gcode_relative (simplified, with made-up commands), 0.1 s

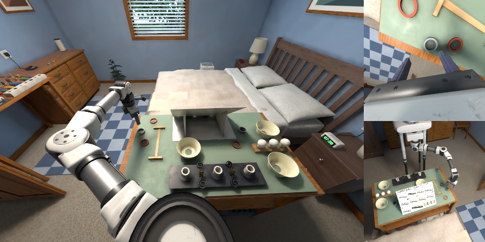R 802 293 124, 0 -1 -100, -76 -64 0, 73. Base. Head 0 45. Camera 251 0 658, 71 0 -71, 0 -100 0

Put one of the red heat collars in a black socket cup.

G91 G1 X17.5 Y-17.9 Z-6.5
